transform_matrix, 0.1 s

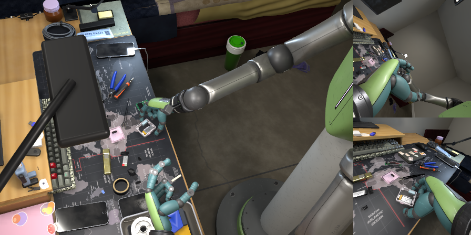R 614 57 15, 19 37 -91, 88 -47 -1, 40, tips 15 9 124, 15 84 125, 6 44 74, -10 40 66, -21 39 60. L 446 337 295, -41 -88 25, -91 42 0, 72, tips 15 -4 124, 24 -90 125, 7 -90 125, -10 -40 66, -22 -39 60. Camera 396 734 1144, 10 -54 -83, -96 -28 7
right matrix: 0.432 0.881 0.190 0.614 0.799 -0.472 0.372 0.057 0.417 -0.009 -0.909 0.015; gripper: 0.040; thumb: 0.015 0.009 0.124; index: 0.015 0.084 0.125; middle: 0.006 0.044 0.074; ring: -0.010 0.040 0.066; little: -0.021 0.039 0.060
left matrix: 0.104 -0.906 -0.409 0.446 0.233 0.422 -0.876 0.337 0.967 -0.004 0.255 0.295; gripper: 0.072; thumb: 0.015 -0.004 0.124; index: 0.024 -0.090 0.125; middle: 0.007 -0.090 0.125; ring: -0.010 -0.040 0.066; little: -0.022 -0.039 0.060

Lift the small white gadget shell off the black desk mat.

right matrix: 0.433 0.881 0.189 0.614 0.799 -0.472 0.372 0.057 0.418 -0.010 -0.909 0.015; gripper: 0.035; thumb: 0.015 0.013 0.124; index: 0.015 0.080 0.125; little: -0.021 0.038 0.059
left matrix: 0.102 -0.906 -0.410 0.446 0.231 0.422 -0.877 0.336 0.968 -0.005 0.252 0.295; middle: 0.007 -0.091 0.125; little: -0.021 -0.039 0.060
